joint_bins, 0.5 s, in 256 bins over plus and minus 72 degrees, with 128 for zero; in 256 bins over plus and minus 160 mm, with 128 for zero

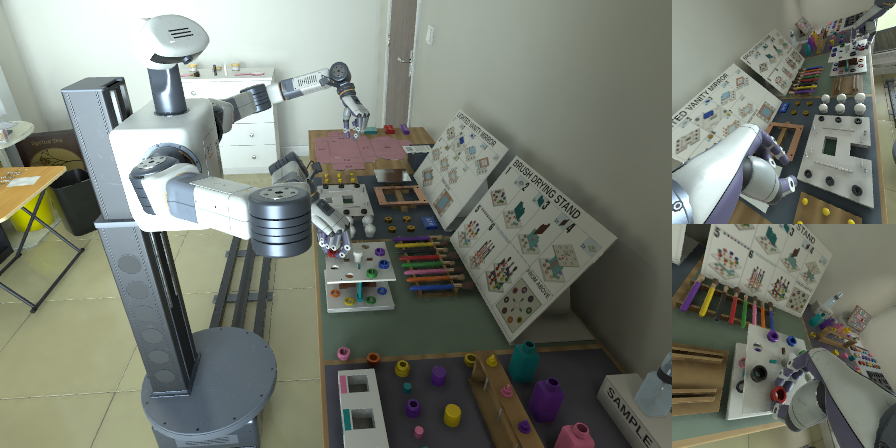R joints 99 45 -103 139 -122 102 -57, 422 -173 108, 0 0 -100, 87 -50 0, 19, tips 15 28 124, 24 62 125, 7 62 125, -10 42 58, -22 41 52. L joints 78 73 -62 82 115 -82 -34, 526 407 200, -15 -14 -98, -67 74 0, 8, tips 15 -30 125, 16 -63 125, 6 -44 75, -10 -40 66, -22 -39 59. Torso joints 579. Base. Camera 370 -1020 680, 6 86 -51, 100 -7 -1

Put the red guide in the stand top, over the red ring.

129 128 128 128 129 128 128 90 128 118 129 128 137 129 128 139 129 128 128 129 128 127 130 128 128 128 128 128 128 128 23 128 128 128 128 128 128 128 128 128 128 128 128 128 128 128 128 128 128 128
